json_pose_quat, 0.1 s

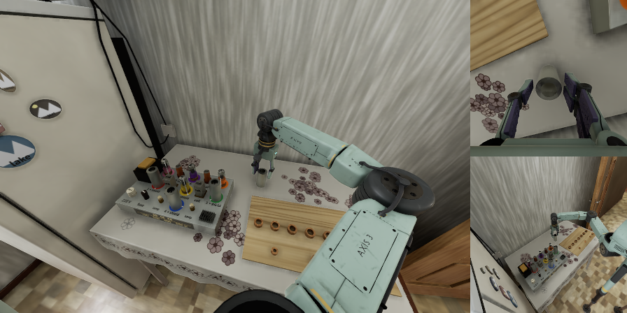R 756 89 82, 0 0 -100, 25 97 0, 56. Base. Head 20 38. Camera 237 30 565, 74 27 -62, 34 -94 0
{"arm": {"position": [0.756, 0.089, 0.082], "rotation": [0.002, -0.124, -0.992, 0.002], "gripper": 0.056}, "base": [0.000, 0.000, 0.000], "head": [0.350, 0.663]}

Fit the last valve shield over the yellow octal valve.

{"arm": {"gripper": 0.031}}
